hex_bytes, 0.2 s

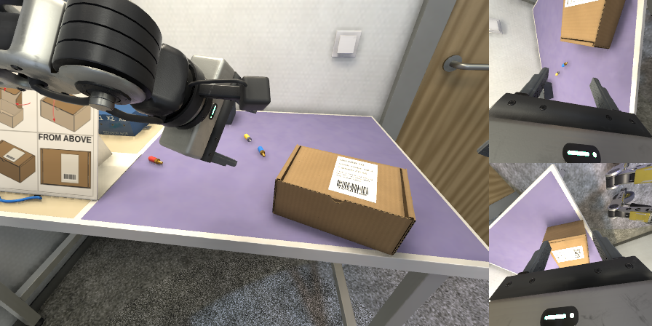R 326 161 228, -18 97 14, -45 4 -89, 80. L -9 160 316, 43 64 64, -36 77 -53, 80. Base. Head 18 34. Camera 347, 0 56 83, 100 0 0

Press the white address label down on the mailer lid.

8AD81877D8008008004617E57F37F1800800800460800800800800800
